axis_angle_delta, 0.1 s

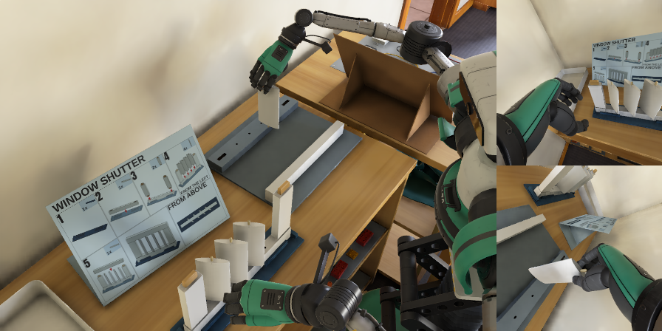R 580 -420 244, 34 -12 -93, 32 95 0, 6, tips 14 38 125, 22 60 128, 4 58 128, -13 70 122, -27 73 109. L 500 309 306, 21 -33 -92, -98 -7 -19, 44, tips 12 -17 124, 21 -76 126, 4 -77 125, -12 -77 121, -28 -79 109. Base. Camera 428 781 1174, 12 -68 -72, -99 -17 0

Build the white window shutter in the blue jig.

right position: 0.0 5.6 0.1; rotation: 0.24 -0.09 0.97 3.7; gripper: 0.0; thumb: 0.3 2.2 -0.9; index: -0.1 -1.0 -0.3; middle: 0.1 -0.9 -0.5; little: 0.0 0.0 0.0
left position: 0.0 0.0 0.0; gripper: 4.4; thumb: 0.0 0.1 0.0; index: 0.0 0.0 0.0; middle: -0.1 0.0 0.0; ring: 0.0 0.1 0.0; little: 0.1 0.0 0.0
base: 0.0 0.0 0.0
